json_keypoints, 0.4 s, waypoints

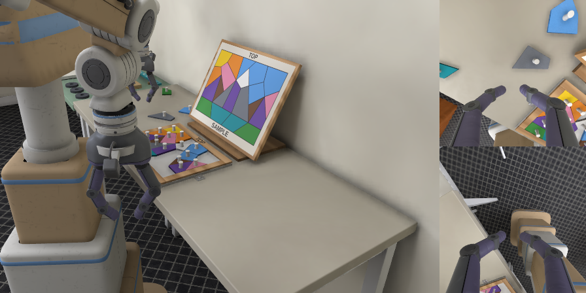R 236 -341 156, 0 0 -100, -100 0 0, 23, tips 0 -20 146, 0 20 146. L 179 410 82, 0 0 -100, 92 -39 0, 23, tips 0 20 146, 0 -20 147. Base. Camera 343 -848 528, 7 89 -45, 100 -7 2
{"right": {"points": [235.9, -341.8, 275.7, 258.0, -341.2, 155.8, 214.7, -341.4, 155.7], "thumb": [0.0, -20.1, 146.4], "index": [0.0, 19.7, 146.3]}, "left": {"points": [178.9, 410.0, 202.5, 198.5, 401.6, 82.4, 158.5, 418.4, 82.5], "thumb": [0.0, 20.3, 146.3], "index": [0.0, -19.7, 146.7]}, "base": [0.0, 0.0, 0.000]}

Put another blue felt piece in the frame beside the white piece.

{"right": {"points": [235.9, -341.5, 275.8, 258.0, -341.0, 155.9, 214.8, -341.1, 155.8], "thumb": [0.0, -20.3, 146.4], "index": [0.0, 19.8, 146.3]}, "left": {"points": [98.3, 551.4, 194.6, 119.8, 552.7, 74.6, 76.6, 550.4, 74.7], "index": [0.0, -19.6, 146.8]}}
